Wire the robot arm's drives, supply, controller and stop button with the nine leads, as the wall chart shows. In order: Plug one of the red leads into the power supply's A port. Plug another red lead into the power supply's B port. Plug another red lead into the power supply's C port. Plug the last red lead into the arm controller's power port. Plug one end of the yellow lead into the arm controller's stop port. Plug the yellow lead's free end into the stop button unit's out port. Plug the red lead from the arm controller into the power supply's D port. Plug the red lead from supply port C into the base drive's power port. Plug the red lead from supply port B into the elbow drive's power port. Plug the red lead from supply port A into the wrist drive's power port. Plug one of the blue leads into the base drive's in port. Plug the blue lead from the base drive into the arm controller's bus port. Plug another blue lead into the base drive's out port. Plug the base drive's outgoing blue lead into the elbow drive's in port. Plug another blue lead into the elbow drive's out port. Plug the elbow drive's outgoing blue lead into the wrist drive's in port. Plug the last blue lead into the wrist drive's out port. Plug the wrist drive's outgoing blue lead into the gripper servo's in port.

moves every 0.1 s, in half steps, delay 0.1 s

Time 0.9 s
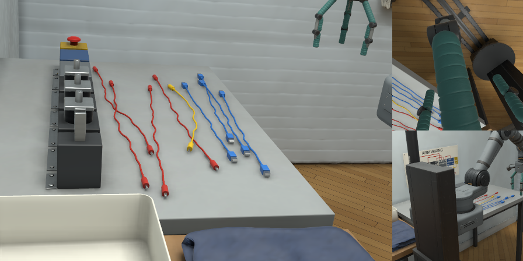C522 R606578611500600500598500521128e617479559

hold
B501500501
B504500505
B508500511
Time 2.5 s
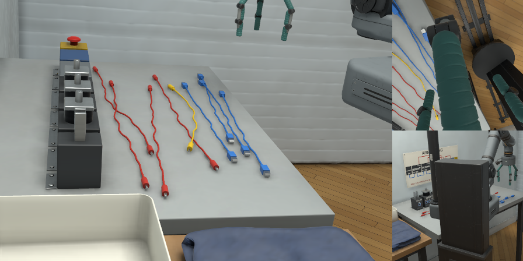C522 R549578628500600500585500553128e580479581

B557478567
B558474568
B559469569
B560464572
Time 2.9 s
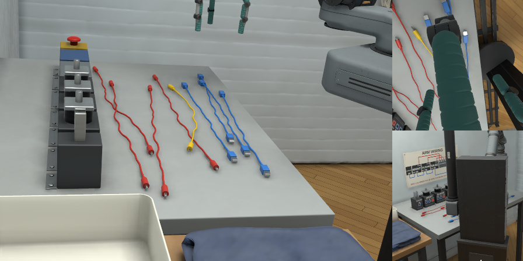C522 R519578634500600500572500570128e558479594

B560461574
B559457574
B556453574
B553450575
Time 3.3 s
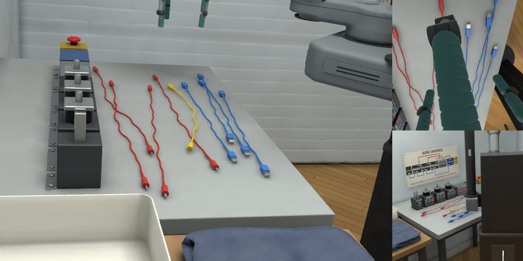C522 R491578638500600500554500584128e538479607

B549448573
B546446572
B542444572
B537444570
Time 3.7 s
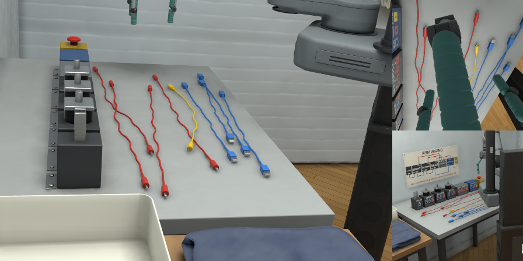C522 R469578637500600500534500594128e521479618

B532446568
B528447566
B523449562
R500500500 B519451559
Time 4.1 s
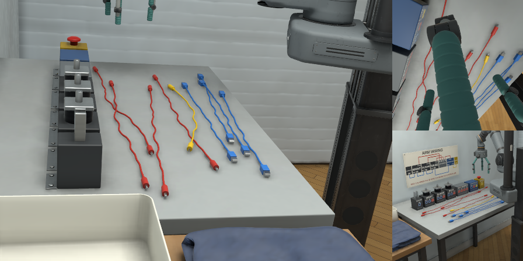C522 R457578633500600500514500599128e510479625

B516454557
B512457554
B509461548
B507464545
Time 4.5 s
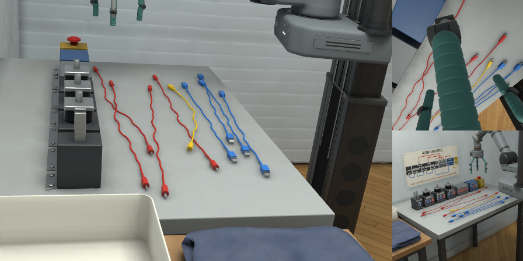C522 R452578627500600500496500600128e506479628

B505469540
B504474536
B502477531
B501481526
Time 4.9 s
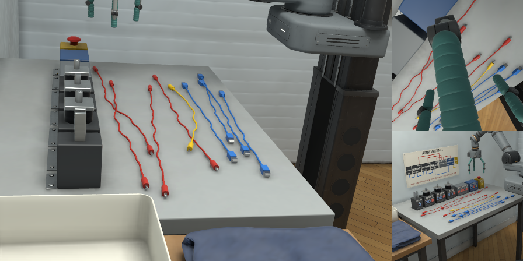C522 R452578622500600500484500599128e504479630

B501485521
B500489515
B500493510
hold
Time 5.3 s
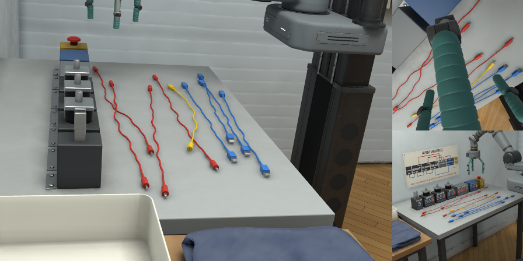C522 R452578620500600500479500598128e505479630

hold
R496506512500512500460
R492514527500524500460
R488520539500532500460
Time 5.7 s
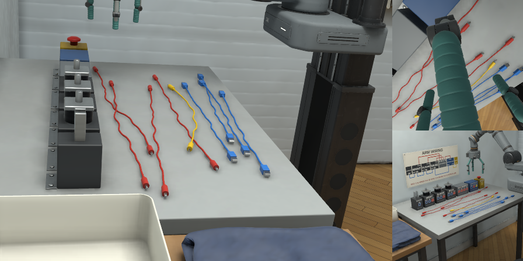C522 R452578620500600500482500598128e504479630

R484522546500540500460
R481528556500550500460
R478532564502558501460
R475536572500564503460
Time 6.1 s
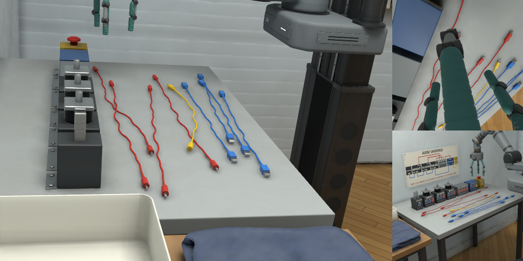C522 R449583630501600500513500599099e500482635

R476536573499564502460
R478536574500566500460
R476536573502564501460
R476536570500562503500
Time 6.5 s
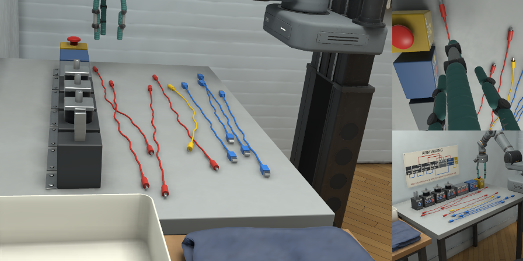C522 R444591646501600500559500581062e494488644

R477534566500560503500
R482528559500552500500
R484524546500542500500
R488520539502534501500
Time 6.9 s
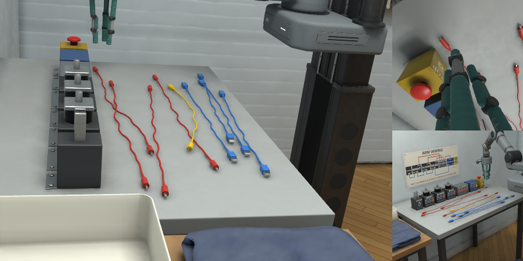C522 R439600662501600500590499543031e489495653

R491514528500526503500
R495506516500514503500
R498502506
hold
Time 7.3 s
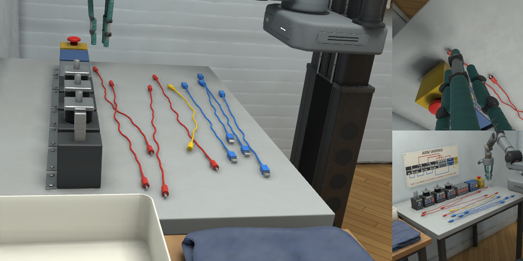C522 R437602667500600500596500528031e487499657

hold
hold
hold
R497518490498502506500
R495538481496502512500
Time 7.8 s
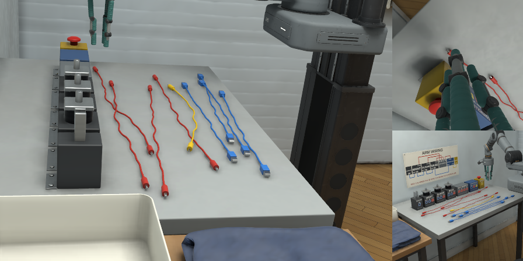C522 R437602667500600500596500528031e487499657

R497552478493502515500
R498558483493502515500
R499554492
R499542494
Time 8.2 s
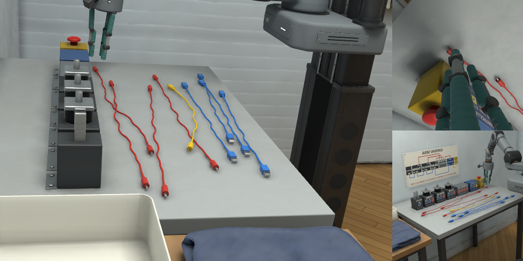C522 R436611663491600496596510526031e487501656

R500534497
R500524500
R500514500
R500506500
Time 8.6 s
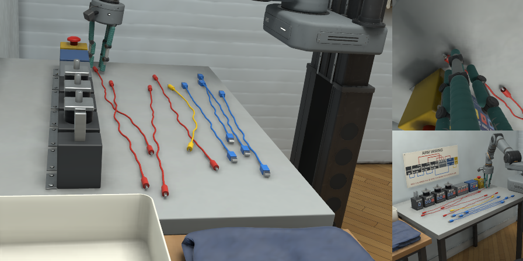C522 R436621662489599495596512526031e485506656

hold
hold
R500502500500500500481
R497504500
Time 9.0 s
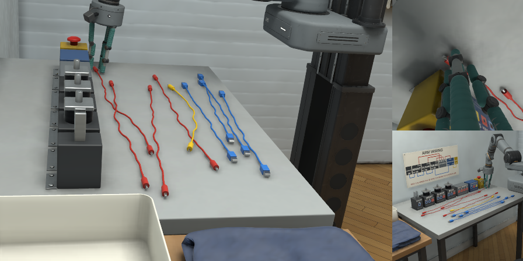C522 R436621662489599495596512526031e485506656

hold
hold
hold
hold
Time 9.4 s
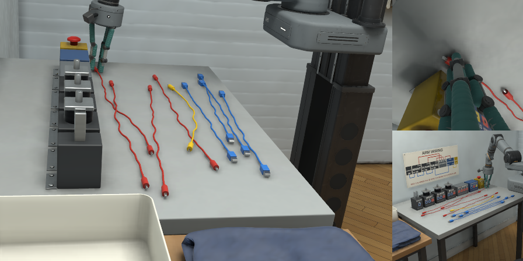C522 R436622662489599495596512526019e484507656

hold
R502480497502498501500
R509458495502494501500
R525444487503484500500
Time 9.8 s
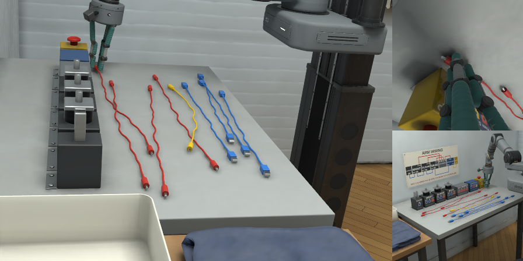C522 R436619662488599496595513527018e485505656

R540440475504472498500
R550438448505460496500
R556444422506454495500
R548466396508450493500
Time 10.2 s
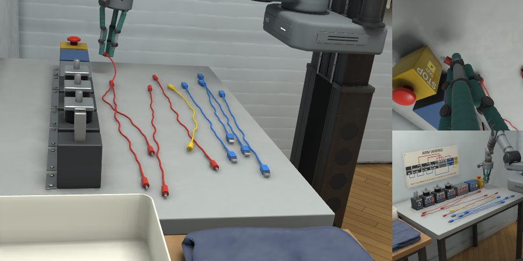C522 R445606654489599496586511550018e493492650

R536488379506448492500
R528500370505446494500
R527502371505448496500
R527500371504448495500
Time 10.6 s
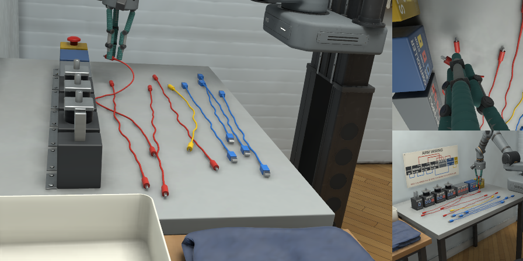C522 R453603627494600498560505580018e498487633

R525500373502448497500
R524502372502448497500
R520504379501452496500
R514516397501456496500
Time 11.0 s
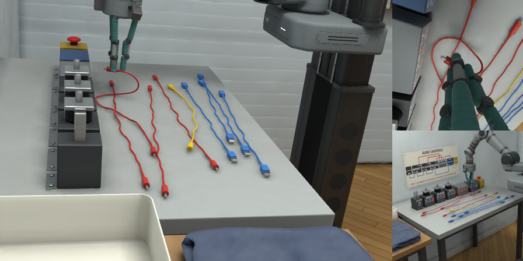C522 R458603603497600499529501596018e501488615

R503530421501464496500
R490540457500476497500
R484542485497486500500
R488526499
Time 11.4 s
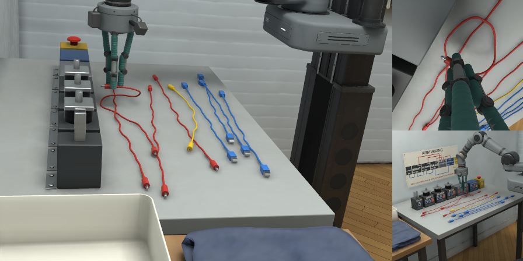C522 R459610585501600501500499600018e499497604

R496508502499500502500
hold
hold
hold
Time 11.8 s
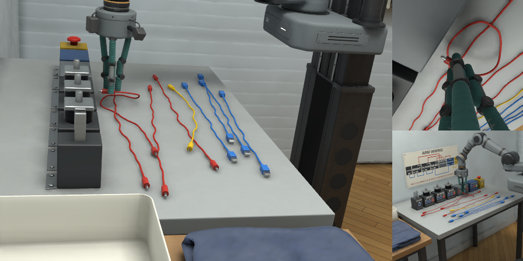C522 R457612585500600500499500600018e498499604

hold
hold
hold
hold
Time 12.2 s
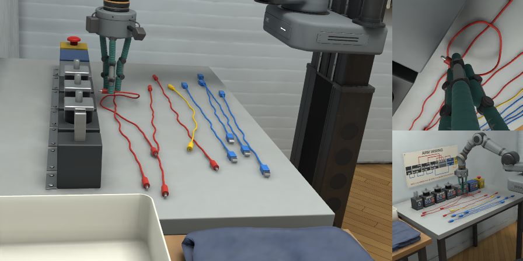C522 R457612585500600500500500600018e498499604

hold
hold
R494500501
R490502503
R489502501
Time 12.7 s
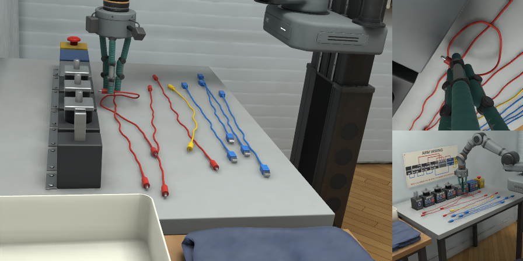C522 R457612585500600500500500600018e498500604

R487502500
R488500499
R490500497
R491500498
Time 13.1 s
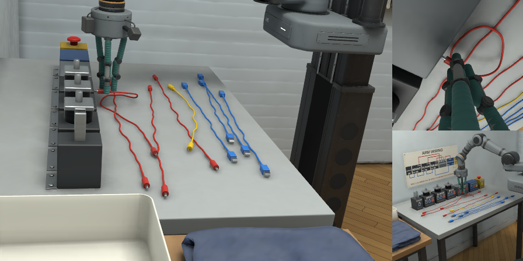C522 R455613585500600500500500600018e496501604

R488500499
R488500499
R488500499
R487500497
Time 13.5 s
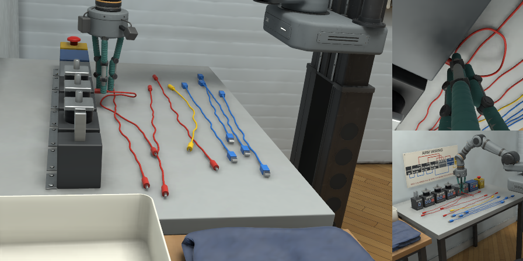C522 R453612585500600500499500600018e495503604

R482500497
R480500497
R478500496
R474502495
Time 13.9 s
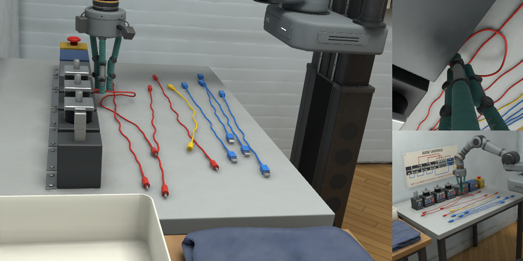C522 R452612584502600501500500600018e494505604

R471502495
R472500496
R498502499500500500500
R497502500499500504500
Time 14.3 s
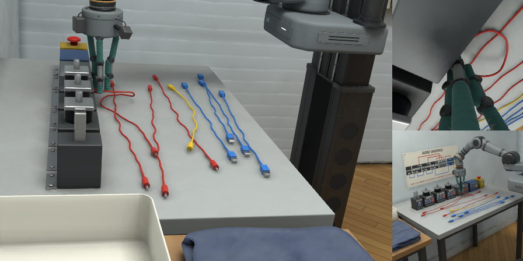C522 R451612584503600501500499600017e493507604

hold
hold
hold
hold
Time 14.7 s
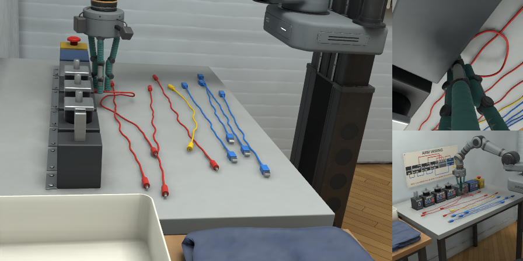C522 R451612584501600500500500600017e494505604

hold
R499500502500498503500
R502500501
R502500501499500502500
hold
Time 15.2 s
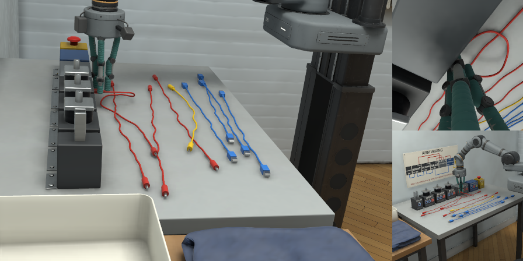C522 R451613584500600500499500600017e494504604

hold
R500500500501500498510
R502496501501500498505
R506480502
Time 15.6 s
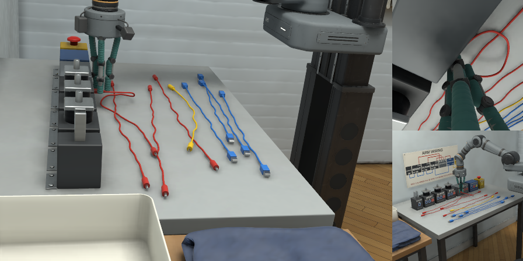C522 R451612584500600500499500600018e494504604

R512464504
R525458504500504500500
R534462509500508500500
R530476521500518500500
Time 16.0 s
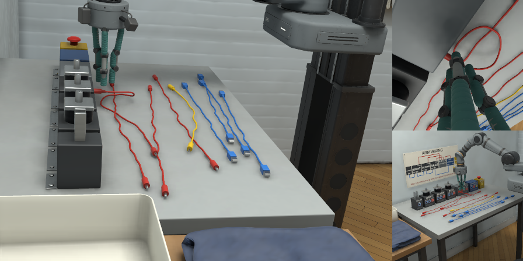C522 R453607585500600500500500600023e497498605

R517486533501530498500
R508494549501540498500
R501496561500548500500
R496498573500558500500
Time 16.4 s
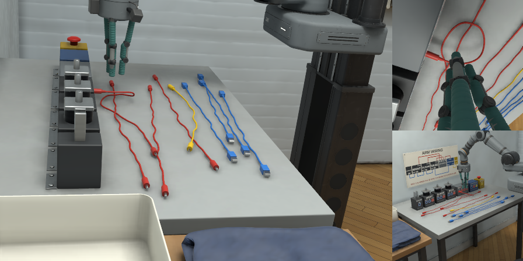C522 R458602592500600500522500598023e501491609

R493498581501566498500
R492500582501568498500
R492500582500568500500
R492500582500566500500
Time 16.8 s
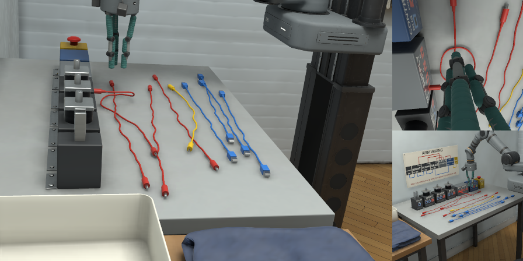C522 R457602609500600500565500576023e500489619

R493500581500564500500
R492502569500556500500
R494500556501546498500
R496500545501536498500
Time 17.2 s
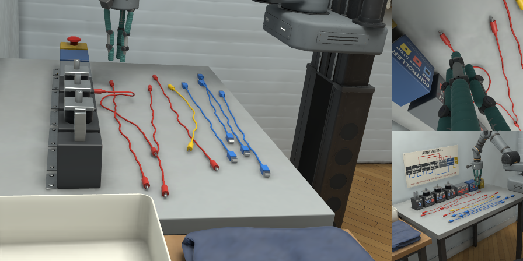C522 R455602626500600499593500537023e498488629

R497500533502528501500
R498500519502516501500
hold
hold
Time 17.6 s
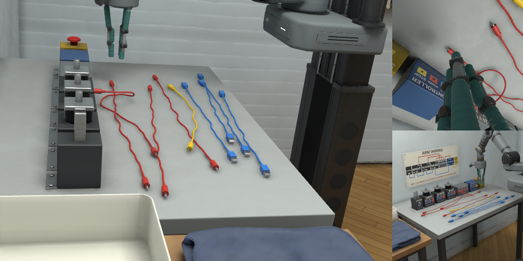C522 R454602634500600500599500516023e498488633

hold
R498520493500500500509
R497542485
R495558481500502500500
